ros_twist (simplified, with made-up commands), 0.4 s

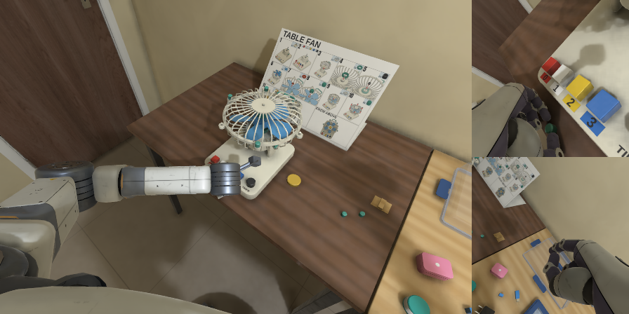R 279 -451 425, 0 0 -100, 100 0 0, 0, tips 33 78 94, 29 110 121, 5 41 64, -10 38 59, -22 37 54. L 474 202 -1, 0 0 -100, -62 -78 0, 10, tips 17 -30 106, 17 -64 108, 6 -44 74, -10 -40 66, -22 -39 60. Base. Head 17 50. Camera 123 22 629, 61 18 -77, 29 -96 0

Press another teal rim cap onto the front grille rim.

right_twist: {linear: {x: 0.000, y: 0.000, z: 0.000}, angular: {x: 0.00, y: 0.00, z: 0.00}}
right_gripper: {position: 0.000}
right_thumb: {thumb_x: 0.000, thumb_y: 0.000, thumb_z: 0.000}
right_index: {index_x: 0.000, index_y: 0.000, index_z: 0.000}
right_middle: {middle_x: 0.000, middle_y: 0.000, middle_z: 0.000}
right_ring: {ring_x: 0.000, ring_y: 0.000, ring_z: 0.000}
right_little: {little_x: 0.000, little_y: 0.000, little_z: 0.000}
left_twist: {linear: {x: 0.000, y: 0.000, z: 0.000}, angular: {x: 0.00, y: 0.00, z: 0.00}}
left_gripper: {position: 0.003}
left_thumb: {thumb_x: 0.000, thumb_y: -0.005, thumb_z: 0.000}
left_index: {index_x: 0.002, index_y: 0.016, index_z: 0.001}
left_middle: {middle_x: 0.000, middle_y: 0.000, middle_z: 0.000}
left_ring: {ring_x: 0.000, ring_y: 0.000, ring_z: 0.000}
left_little: {little_x: 0.000, little_y: 0.000, little_z: 0.000}
cmd_vel: {linear: {x: 0.000, y: 0.000}, angular: {z: 0.000}}
head: {pan: 0.00, tilt: 0.00}
